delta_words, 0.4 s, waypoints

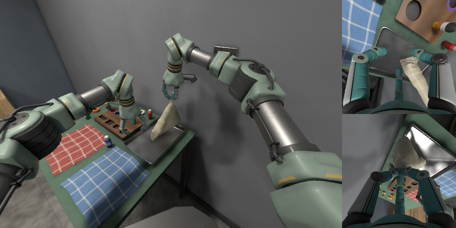R 3 310 593, -8 97 23, -61 13 -78, 0, tips 0 -6 146, 6 1 141, -6 8 147. L -176 418 488, 0 99 15, -39 -14 91, 60, tips 0 38 147, 33 -19 147, -33 -19 147. Base. Head -19 35. Camera 534, 0 57 82, 100 0 0

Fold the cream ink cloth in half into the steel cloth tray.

R right 0 open 27t500525482i479491484m530479472 L right 7 down 17 away 2 tipaway 1 tipright 3 close 1t500500500i500501500m500500500 B500500500
